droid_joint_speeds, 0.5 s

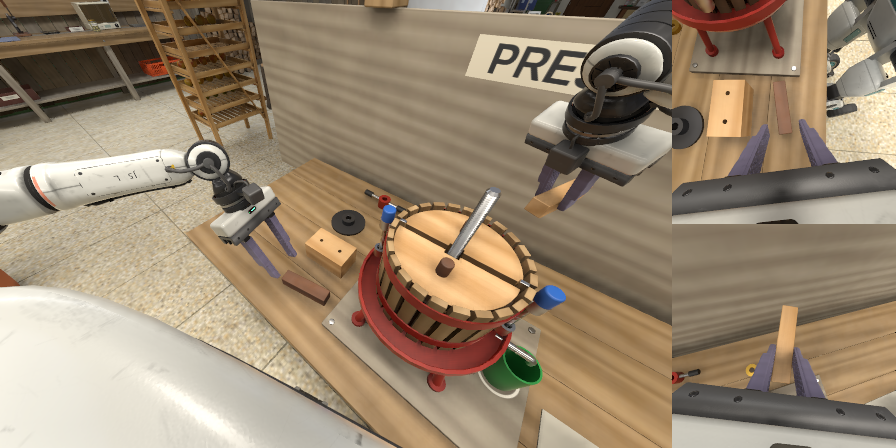R joints 100 29 -86 87 -112 104 94, 593 -215 263, 37 -33 -87, -66 -76 1, 29. L joints 59 77 -67 118 -79 74 -59, 362 259 89, -4 -40 -92, -100 9 0, 54. Torso joints 260. Base. Camera 143 31 529, 63 27 -73, 39 -92 0

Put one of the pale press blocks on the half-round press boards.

[0.23, -0.41, -0.04, -0.07, 0.24, -0.04, -0.05, 1.00, 0.00, 0.00, 0.00, 0.00, -0.01, 0.00, 0.00, 0.58, 0.003, 0.000, 0.000, 0.000]
